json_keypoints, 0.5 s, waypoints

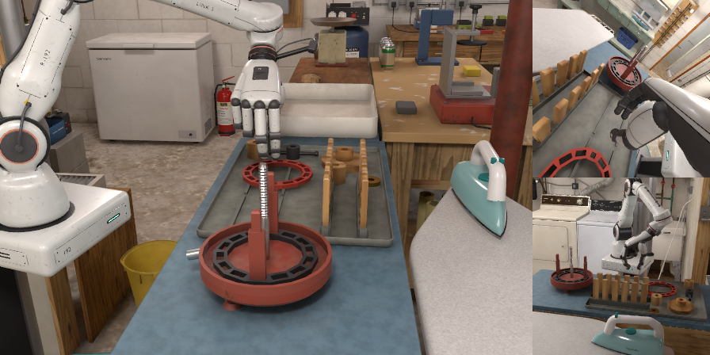R 526 261 139, 2 1 -100, 24 -97 0, 34, tips 21 39 177, 34 94 178, 9 94 178, -14 57 94, -30 56 85. Base. Camera 941 -816 538, -34 86 -38, 93 36 -2
{"arm": {"points": [523.3, 260.7, 258.6, 519.5, 287.7, 138.6, 532.4, 235.2, 138.6], "thumb": [20.9, 38.7, 176.9], "index": [34.1, 94.1, 177.8], "middle": [9.3, 94.1, 178.3], "ring": [-13.8, 57.2, 94.2], "little": [-29.8, 55.7, 84.8]}, "base": [0.0, 0.0, 0.000]}

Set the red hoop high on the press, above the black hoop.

{"arm": {"points": [487.9, 317.5, 201.4, 488.3, 345.2, 81.6, 489.5, 291.2, 81.3], "thumb": [21.0, 38.6, 176.9], "index": [33.9, 94.2, 178.3], "little": [-29.5, 55.8, 84.9]}, "base": [0.1, 0.1, 0.000]}
